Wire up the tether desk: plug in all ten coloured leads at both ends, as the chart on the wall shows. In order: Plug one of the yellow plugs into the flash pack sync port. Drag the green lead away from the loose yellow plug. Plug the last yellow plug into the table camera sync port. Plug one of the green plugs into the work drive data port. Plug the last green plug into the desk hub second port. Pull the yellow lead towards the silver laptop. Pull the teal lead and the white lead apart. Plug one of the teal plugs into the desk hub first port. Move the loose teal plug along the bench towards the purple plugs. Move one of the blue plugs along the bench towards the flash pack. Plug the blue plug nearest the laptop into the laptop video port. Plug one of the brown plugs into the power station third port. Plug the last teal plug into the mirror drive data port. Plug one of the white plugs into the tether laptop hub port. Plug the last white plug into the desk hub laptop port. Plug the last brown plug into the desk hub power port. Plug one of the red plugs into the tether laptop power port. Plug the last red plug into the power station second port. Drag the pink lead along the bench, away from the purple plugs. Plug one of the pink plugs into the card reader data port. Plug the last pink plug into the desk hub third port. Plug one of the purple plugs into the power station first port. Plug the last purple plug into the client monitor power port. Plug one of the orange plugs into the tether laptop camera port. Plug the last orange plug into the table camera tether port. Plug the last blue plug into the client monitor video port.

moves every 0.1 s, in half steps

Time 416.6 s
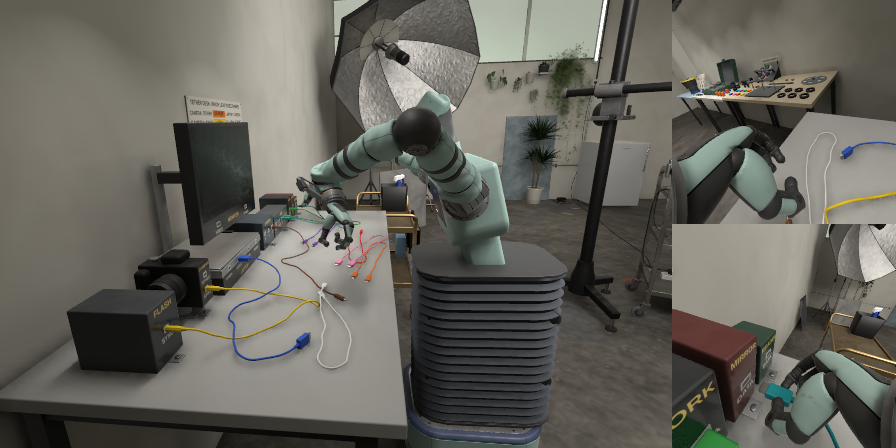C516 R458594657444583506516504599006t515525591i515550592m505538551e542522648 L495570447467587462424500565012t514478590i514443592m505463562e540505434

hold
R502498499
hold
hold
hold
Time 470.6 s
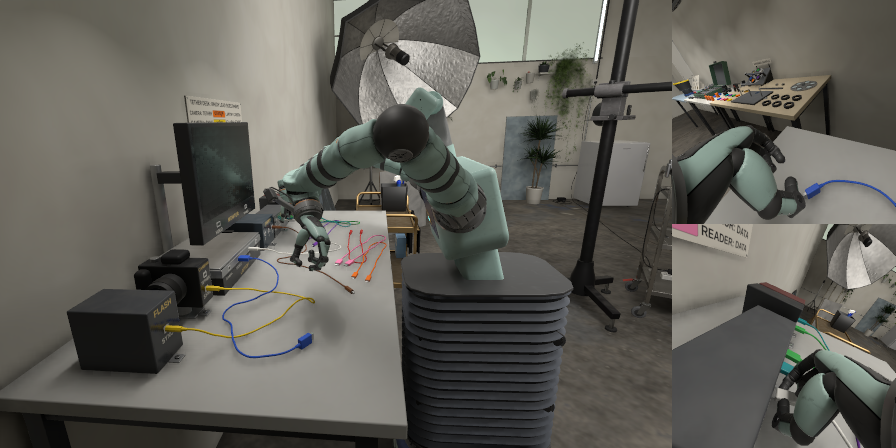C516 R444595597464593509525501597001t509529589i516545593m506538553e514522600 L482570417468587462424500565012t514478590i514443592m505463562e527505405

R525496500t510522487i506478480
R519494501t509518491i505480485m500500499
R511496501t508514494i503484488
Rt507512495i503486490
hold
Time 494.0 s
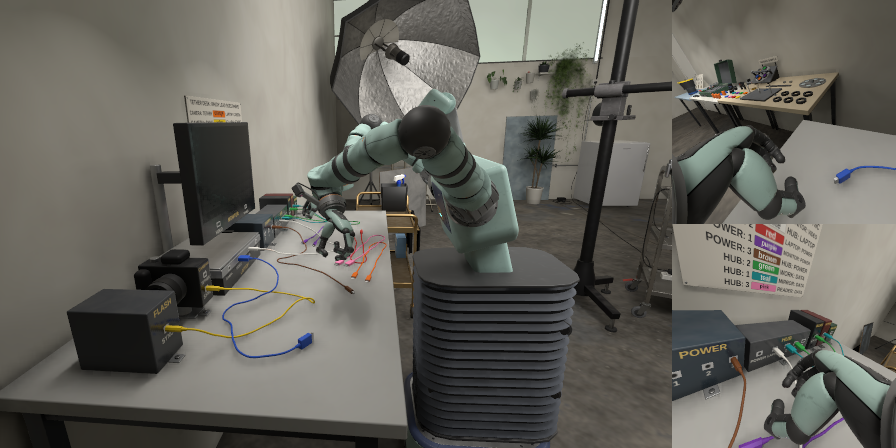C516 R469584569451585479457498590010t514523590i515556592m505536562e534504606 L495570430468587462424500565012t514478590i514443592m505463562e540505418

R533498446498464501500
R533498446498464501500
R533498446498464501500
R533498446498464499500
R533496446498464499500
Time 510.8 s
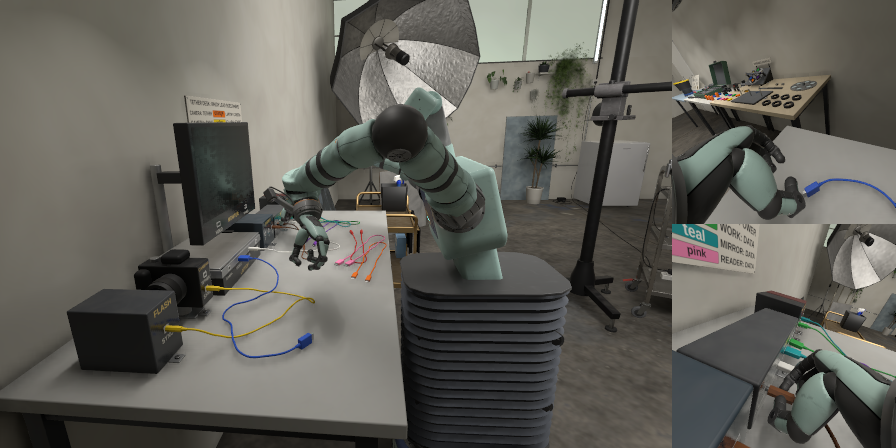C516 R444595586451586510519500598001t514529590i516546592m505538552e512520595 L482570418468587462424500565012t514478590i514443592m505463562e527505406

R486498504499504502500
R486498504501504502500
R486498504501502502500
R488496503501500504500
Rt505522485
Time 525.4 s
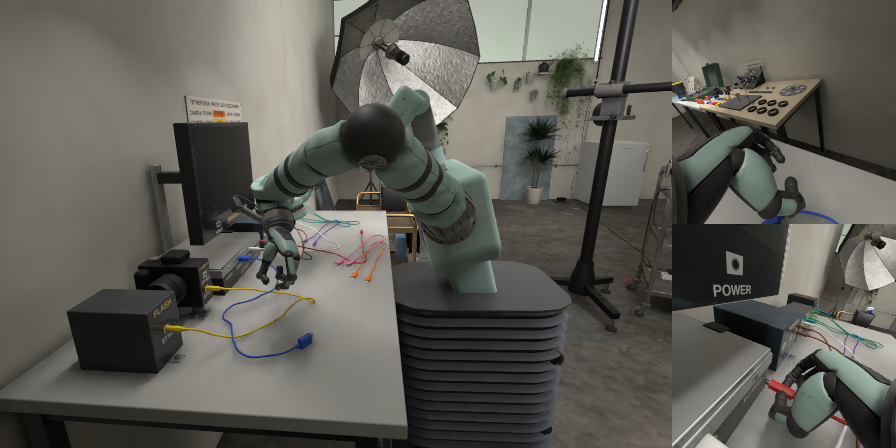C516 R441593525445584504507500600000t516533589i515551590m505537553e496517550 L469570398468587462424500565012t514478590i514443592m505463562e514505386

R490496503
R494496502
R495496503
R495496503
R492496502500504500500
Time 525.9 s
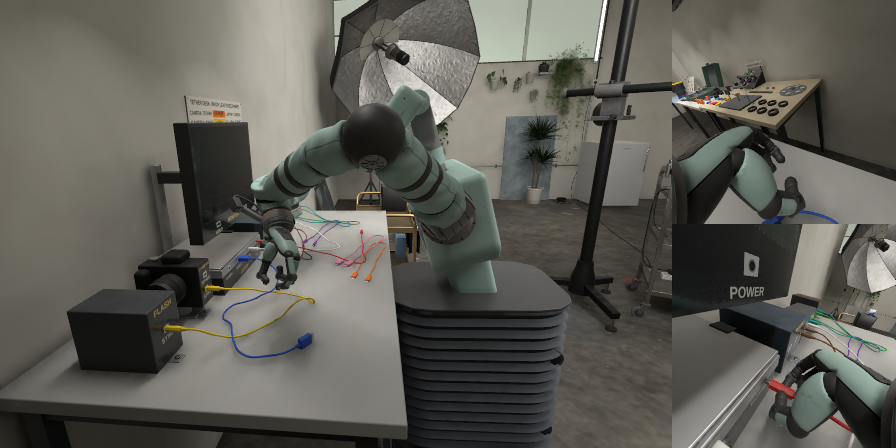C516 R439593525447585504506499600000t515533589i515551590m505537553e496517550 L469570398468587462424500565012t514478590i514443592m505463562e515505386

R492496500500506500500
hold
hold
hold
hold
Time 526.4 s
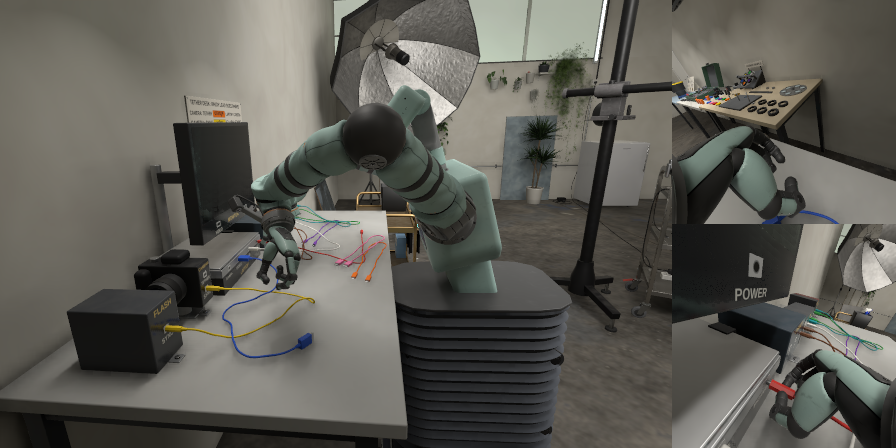C516 R438593525447585505509499600000t515533589i515551590m505537553e496518549 L469570398468587462424500565012t514478590i514443592m505463562e514505386

R494496502500502500500
R490496503500504500500
R490496501501504502500
R488496501501504502500
R486498502
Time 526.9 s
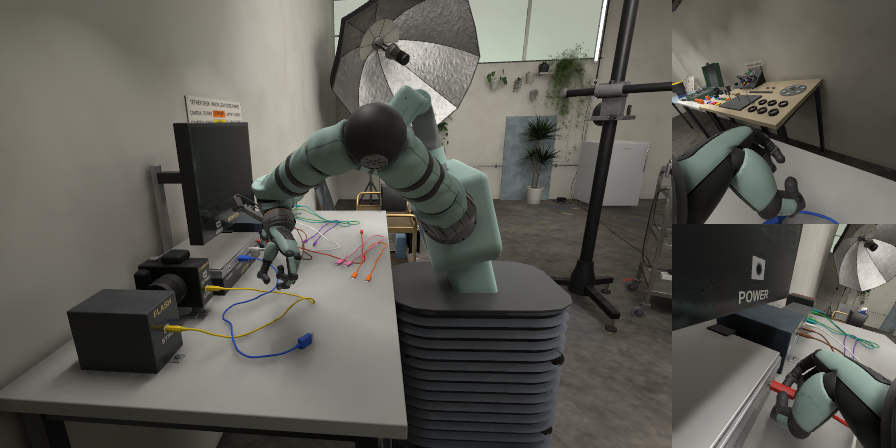C516 R437593525447585508513499599000t514534589i515551590m505537553e495519547 L470570398468587462424500565012t514478590i514443592m505463562e514505386

R486498502500502500500
R488498503
R488496503
hold
hold
R492498502t504516490i503483490m500501499
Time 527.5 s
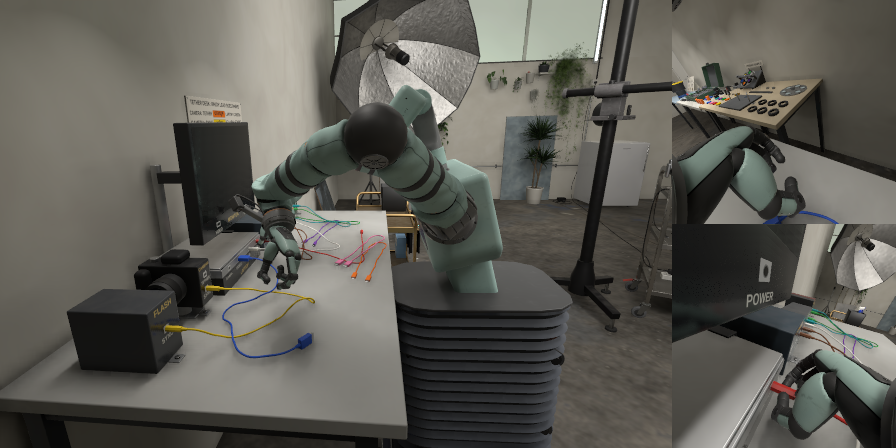C516 R436593525447585508514499599000t513534589i515551591m505537553e495520547 L470570398468587462424500565012t514478590i514443592m505463562e514505386

R496498501t501506497i501493497m500501500
R500498500t500499500i500500501m500499500
R502498501t500498500i500501500m500499501
R502498501t500498500i500501500
R506494500t500498500i500501499
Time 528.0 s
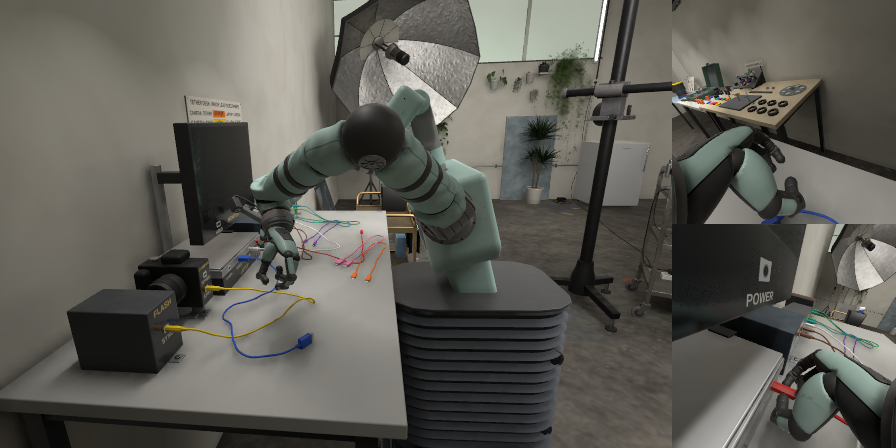C516 R436593525447585508514499599001t513531589i515553591m505537553e495519547 L469571398468587462424500565012t514478590i514443592m505463562e514505386

R516484500t500496500i499503499
R529472500t500497500
R552456507498506501500t500497500
R568448513499516502500t501496501i500499501m500500504
R564462522501526502500i500499501m500500505
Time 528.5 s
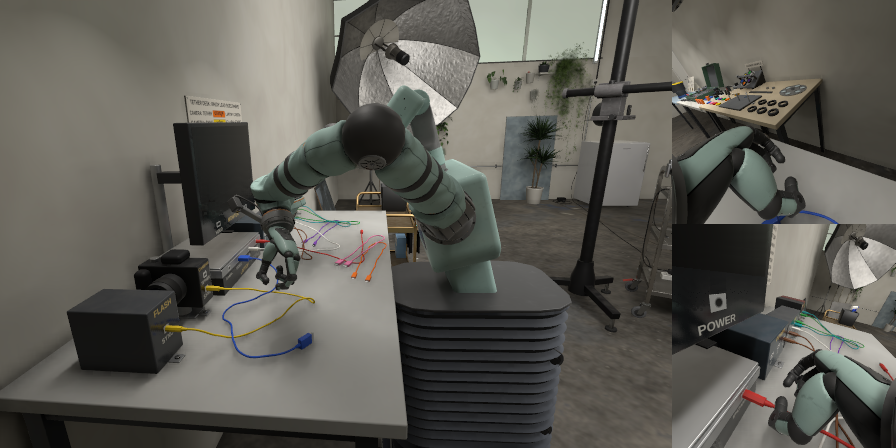C516 R446585526446584510519500598006t513527589i514556591m505537555e499510550 L469570398468587462424500565012t514478590i514443592m505463562e515505386

R554480531502532501500t501497501m500499506
R547492535502536501500t501498501m500500505
R545496536501538504500
R545498538501538504500m500501502
R544500540503536503500e495510520
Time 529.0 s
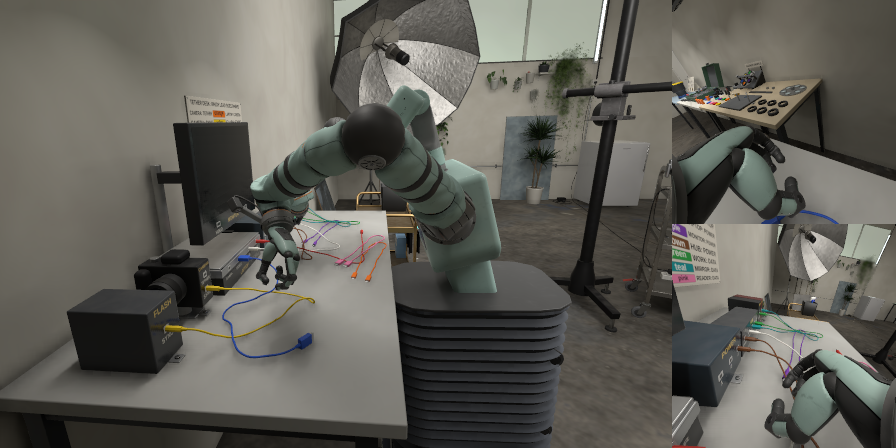C516 R460582535450582528549500587009t514524590i514555591m505536562e501507553 L469570398468587462424500565012t514478590i514443592m505463562e514505386

R544500540503536503500
R544500540502538501500
R542502540502538501500
R542502540504536501500
R542500540505536503500
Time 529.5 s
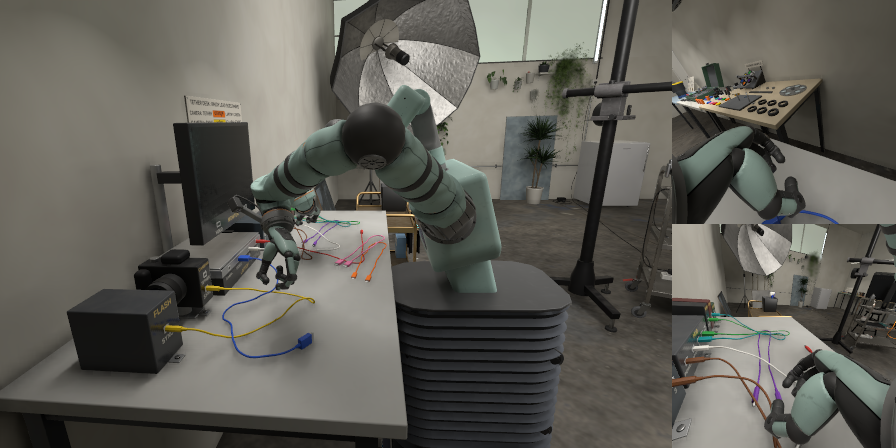C516 R471583547461580546576500565009t514524591i514555591m505537562e501509561 L469570398468587462424500565012t514478590i514443592m505463562e514505386

R543498538503536503500
R543500538502536501500
R542500540504536501500
R540500541504536501500
R542500540504536501500
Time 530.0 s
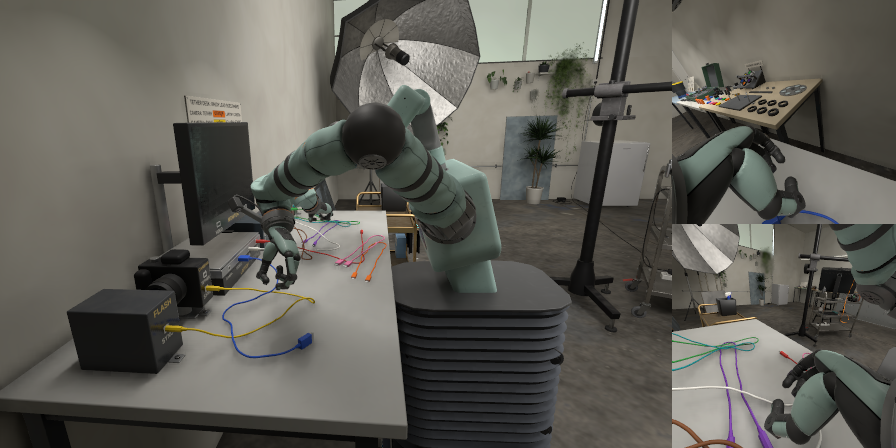C516 R483583557477577559593500536009t514524591i514555591m505537562e503511572 L469570398468587462424500565012t514478590i514443592m505463562e514505386

R541500539504536501500
R541500539502536501500
R542500540504536499500
R540500541504534499500
R534500534502526501500
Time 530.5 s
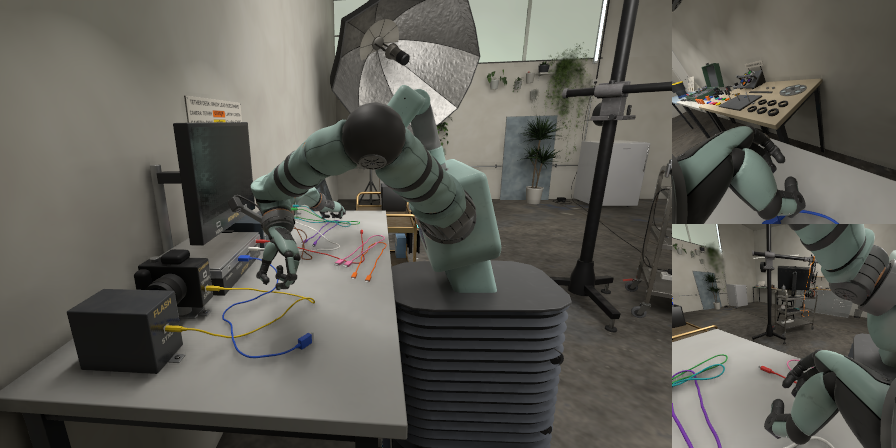C516 R495584569498575566600500502009t514524591i514555591m505537562e508514586 L469570398468587462424500565012t514478590i514443592m505463562e514505386

R527498524502518499500
R516498512502510499500
hold
hold
hold
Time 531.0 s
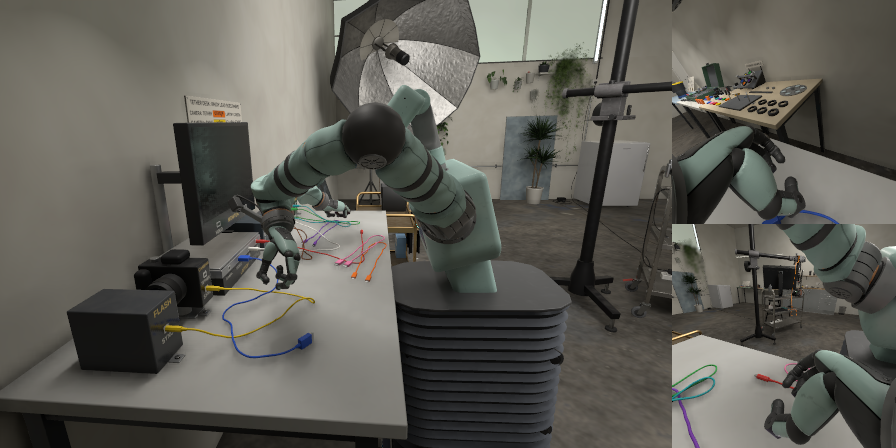C516 R499584572504574567600500494009t514524591i514555591m505537562e511515590 L469570398468587462424500565012t514478590i514443592m505463562e514505386

hold
hold
B496499500
B484496500
B470493500
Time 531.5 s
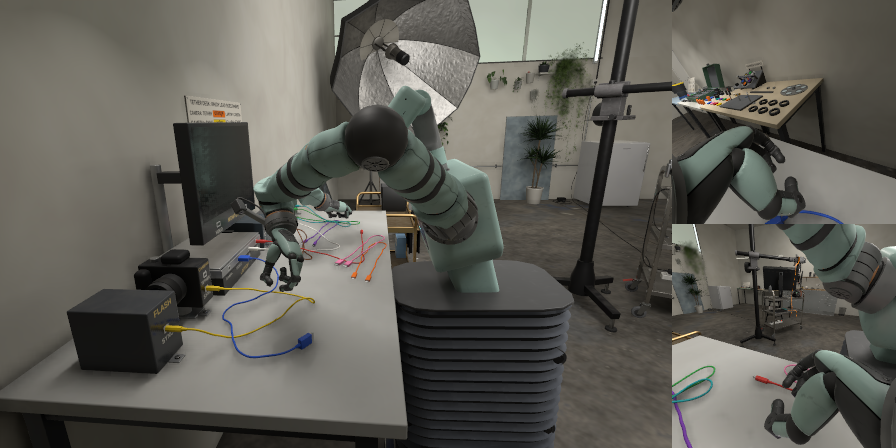C516 R502585572505574567600500494009t514524591i514555591m505537562e514515591 L472572398468587462424501565012t514478590i514443592m505463562e518505386

B460490500
B459489500
B466492500
B480495500
hold
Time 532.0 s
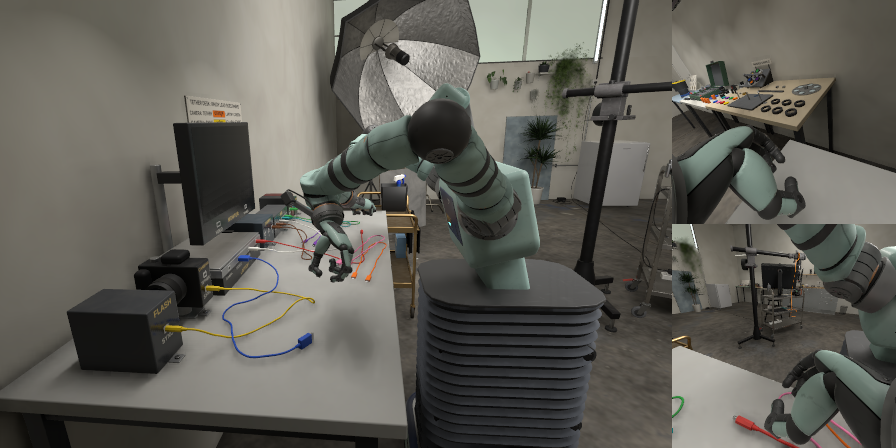C516 R522583575503574567600501494009t514524591i514555591m505537562e532515593 L493570402467586462424500565012t514478590i514443592m505463562e536505389

hold
hold
hold
hold
hold
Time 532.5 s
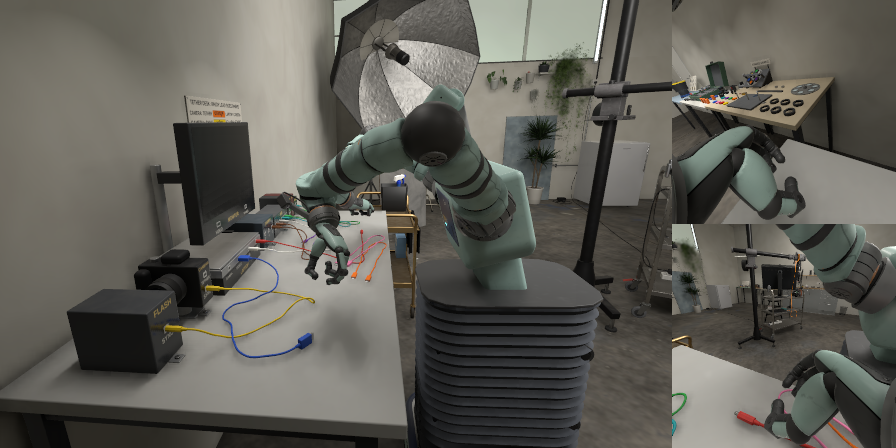C516 R521584575504574567600501494009t514524591i514555591m505537562e532515594 L492570401467587462424500565012t514478590i514443592m505463562e536505389

hold
hold
R501518510t500498500i500502500
R504534522
R503540526i500501500
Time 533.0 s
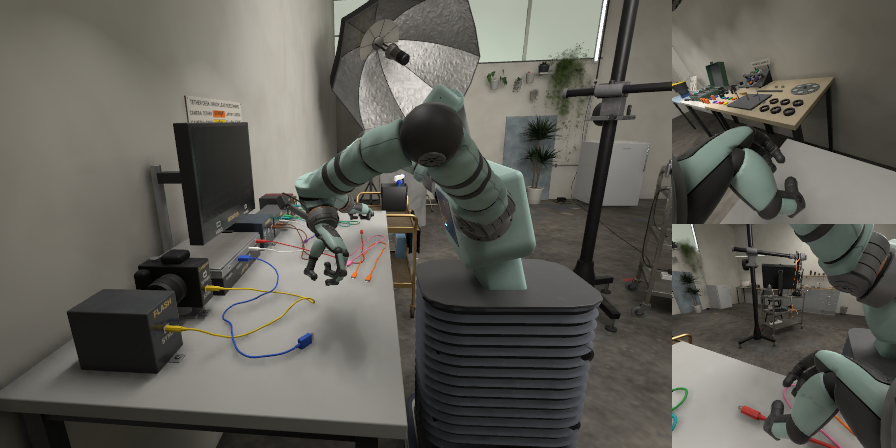C516 R520589578504574567600500494012t514522590i514557591m505537562e532517595 L491570401468587462424500565012t514478590i514443592m505463562e536505389

R502536524
R502524516498500501500
R502512508
R501504504500500500500
hold
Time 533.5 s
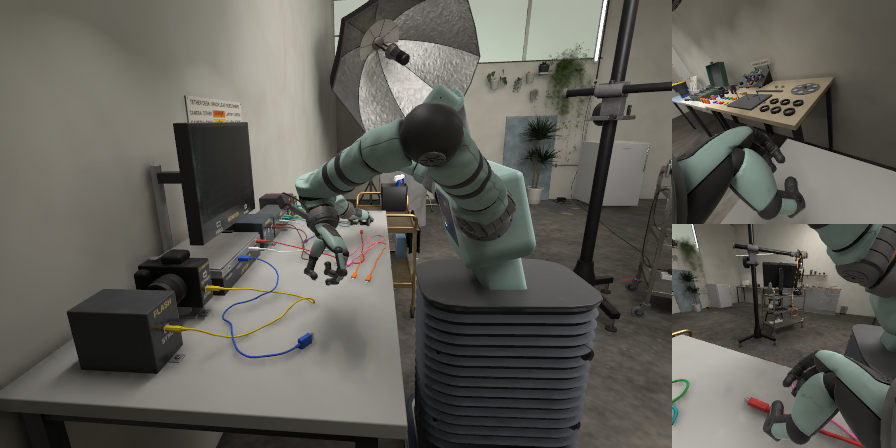C516 R520595581504574567600500494012t514522590i514557591m505537562e531521597 L491570401468587462424500565012t514478590i514443592m505463562e536505389

hold
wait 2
R505506509
R505516519
R506524529
R507528533
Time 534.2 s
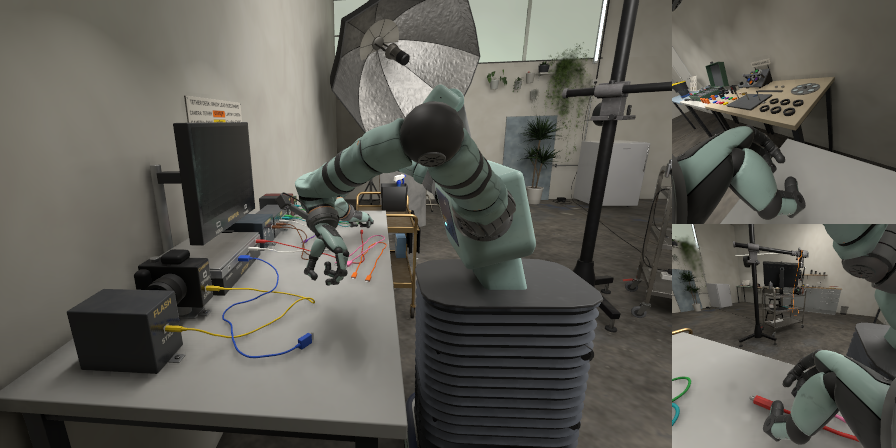C516 R521598585504574567600500494012t514522591i514557591m505537562e532523599 L491570401468587462424500565012t514478590i514443592m505463562e536505389

R508526529
R506520521
R505518511
R503518503
R502514499
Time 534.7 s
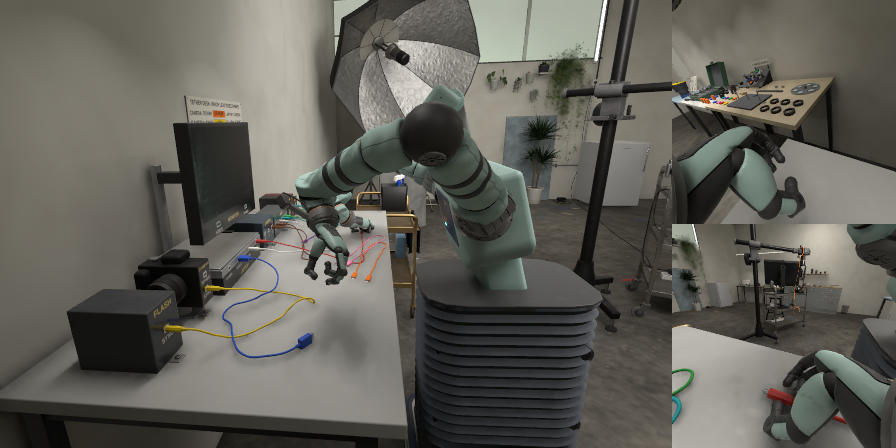C516 R522605590504574567600500494012t514522591i514557591m505537562e532527601 L491570401468587462424500565012t514478590i514443592m505463562e536505389

R502506499
hold
Rm500500501
hold
hold
Rt500505500i500495500
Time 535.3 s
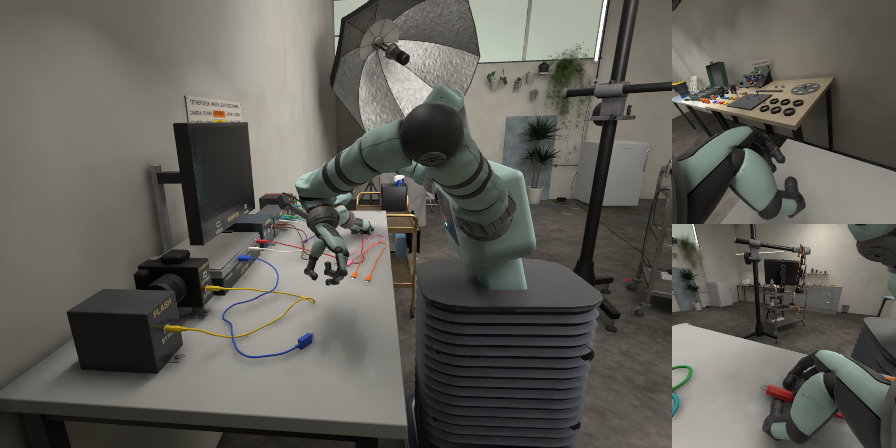C516 R522606590504574567600500494012t515522590i515556591m505537562e532528601 L491570401468587462424500565012t514478590i514443592m505463562e536505389

hold
hold
Ri501495500
hold
Rt499502500i500496500
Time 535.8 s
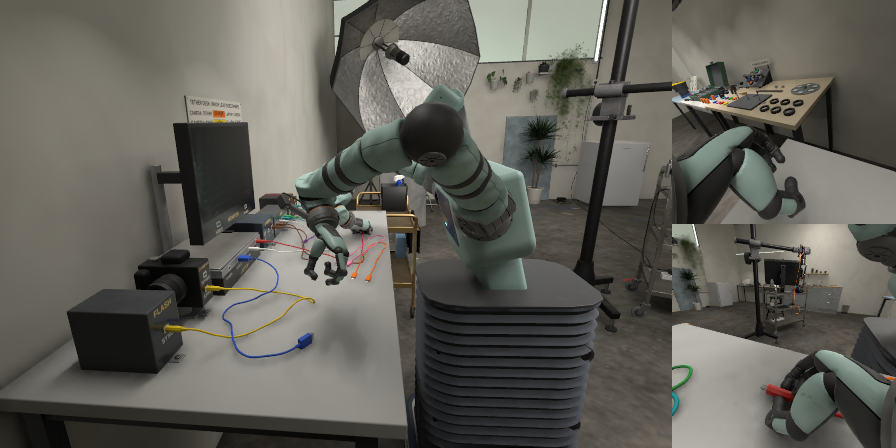C516 R522606590504574567600500494003t515527590i516549591m505537562e532528601 L491570401468587462424500565012t514478590i514443592m505463562e536505389

Rt499497500i500495500
Rt500503498i501496498
Rt501513493i503487492m500500498
Rt503522487i505482485m500500497
Rt503522487i504482486
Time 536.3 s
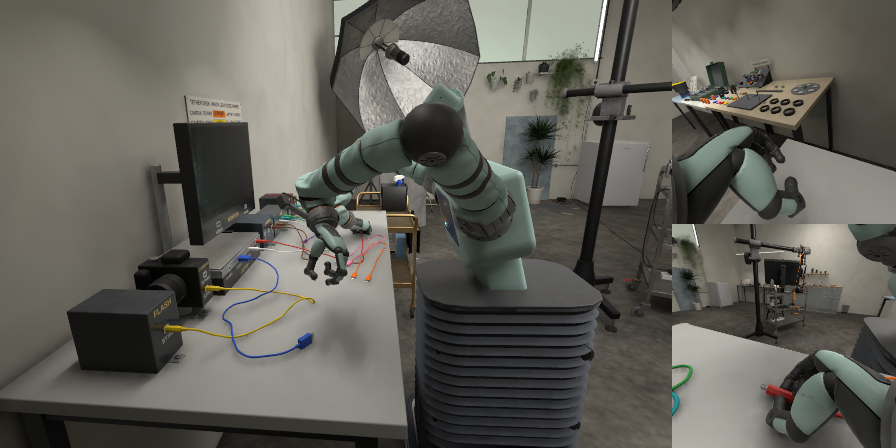C516 R522606590504574567600500494001t515528589i516546590m506537560e532528601 L491570401468587462424500565012t514478590i514443592m505463562e536505389

Rt503522487i505481486m500500497
Rt502519490i504484489
Rt501515492i503486492m500500497
Rt501512494i502489494
R502492501t501513493i502488493m500500497
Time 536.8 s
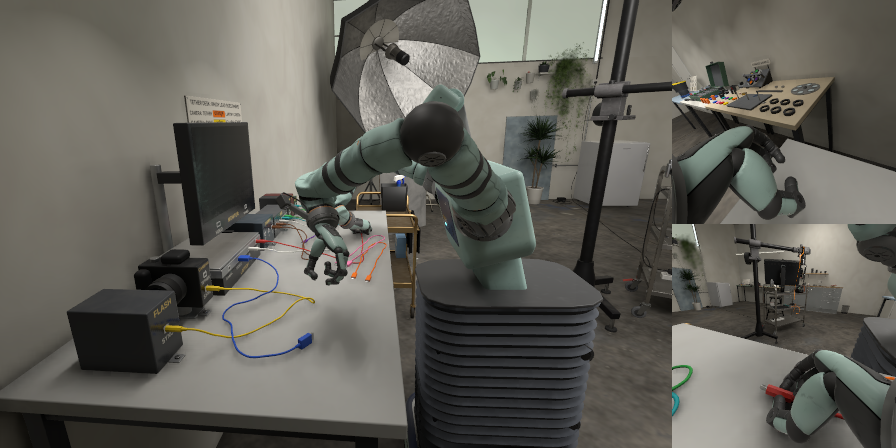C516 R522606590504574567600500494001t515528590i516546591m506537556e532528601 L491570401468587462424500565012t514478590i514443592m505463562e536505389

R502480506498502501500t502515493i503487492
R501470520496500501500t501512494i501489493m500500498
R504466538498496501500m500501498
R502466560498492501500t501513493i502488492
R499470581498488499500t502516492i502485491e544482532
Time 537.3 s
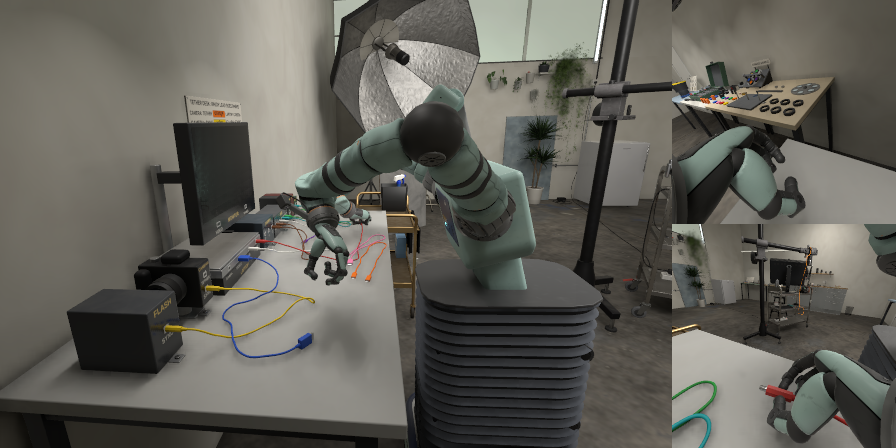C516 R522599601501576565600500498001t514528590i517546591m506538553e539521605 L491570401468587462424500565012t514478590i514443592m505463562e536505389

R495464590500484500500t503518490i502484489e551486536
R488450586502478499500t504520488i504482487e551480530
R477434562502474499500t504522486i505481485e538466509
R467418530502470501500t504524484i505479483
R460406505504466501500
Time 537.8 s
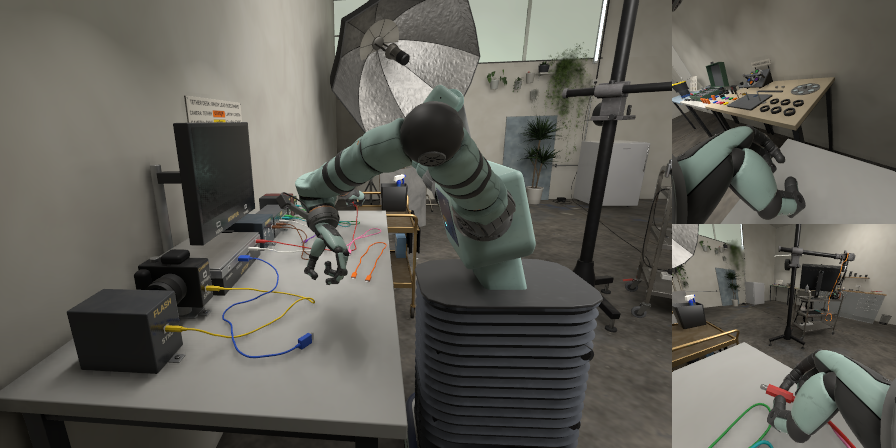C516 R515582617486577562598501521001t514529590i516546591m506538553e553513611 L491570401468587462424500565012t514478590i514443592m505463562e536505389

R458402489506466500500
R459404478506468500500
R459408472505468503500
R460414461505466503500e503464472
R461422448505468503500e496470470
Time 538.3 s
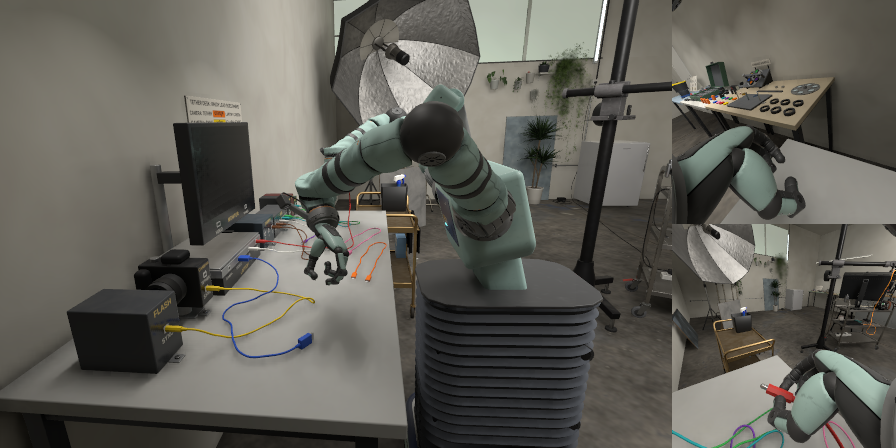C516 R502557609466574558586501551001t514529590i516546591m506538553e556499603 L491570401468587462424500565012t514478590i514443592m505463562e536505389

R462430438505468503500e492466461
R464436429505468503500t504522485i505480484e488468456
R467438424505470503500t503518488i504483488m500500499e488470456
R469440423505470505500t502514492i503487492
R469442423503470505500t502515491i503486491
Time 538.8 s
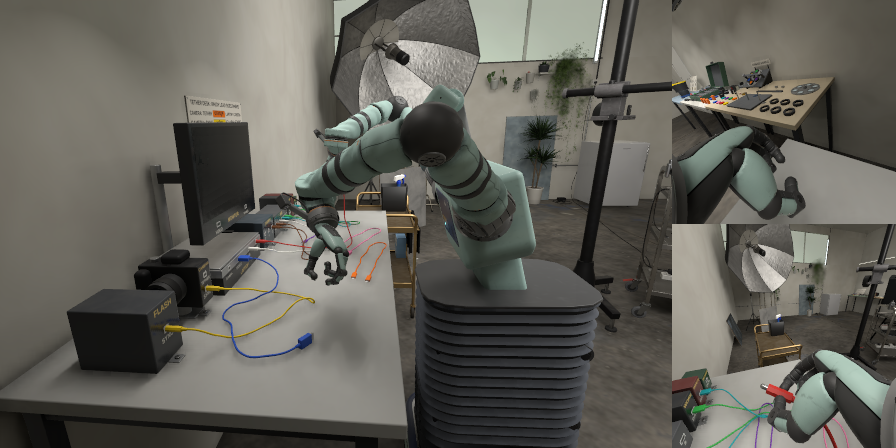C516 R491540588448570548568500574001t514529590i516546592m506538552e555490592 L491570401468587462424500565012t514478590i514443592m505463562e536505389

R467442424503470503500t503518489i504484489
R468444428503470503500t503520487i504482487
R474450433502472506500t504522486i505480485
R477458446502478506500t504524484i505479483m500500501
R483466459501482504500
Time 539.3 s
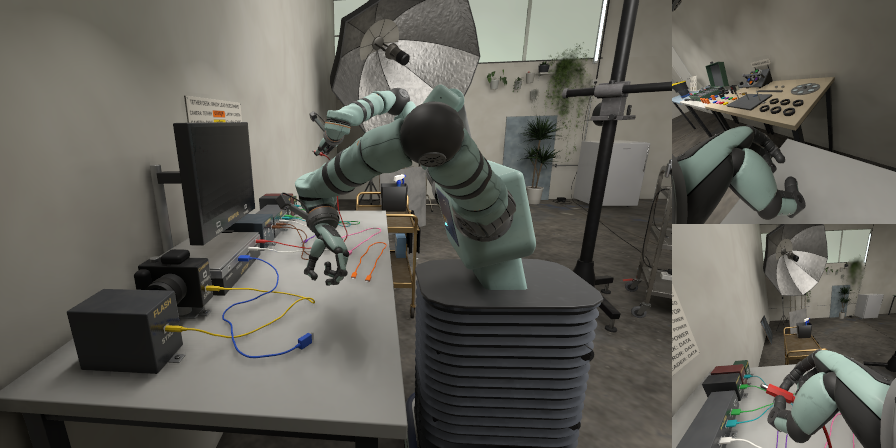C516 R482527569435567535548500588001t514529590i516546591m506538552e553484581 L491570401468587462424500565012t514478590i514443592m505463562e536505389

R491476473501488502500t504522485i505480484
R497488490t503518488i504483488m500500499
Rt503514492i503487492m500501498
Rt502512494i502489494m500500499
hold
